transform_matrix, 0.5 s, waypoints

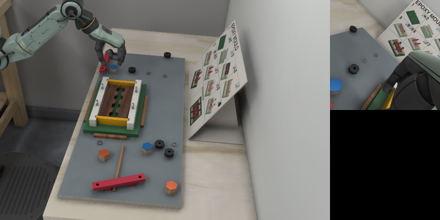R 527 53 125, 1 -2 -100, 99 14 1, 22, tips 20 27 148, 20 85 150, 8 52 89, -13 48 79. Base. Camera 681 -1146 892, 4 77 -64, 100 0 7
matrix: -0.138 0.990 0.009 0.527 0.990 0.138 -0.018 0.053 -0.019 0.006 -1.000 0.125; gripper: 0.022; thumb: 0.020 0.027 0.148; index: 0.020 0.085 0.150; middle: 0.008 0.052 0.089; ring: -0.013 0.048 0.079
base: 0.000 0.000 0.000

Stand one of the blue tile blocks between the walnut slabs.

matrix: -0.652 0.758 0.000 0.520 0.758 0.652 -0.002 0.134 -0.002 -0.002 -1.000 0.119; gripper: 0.025; thumb: 0.020 0.025 0.149; index: 0.020 0.086 0.150; middle: 0.008 0.052 0.090; ring: -0.013 0.048 0.080
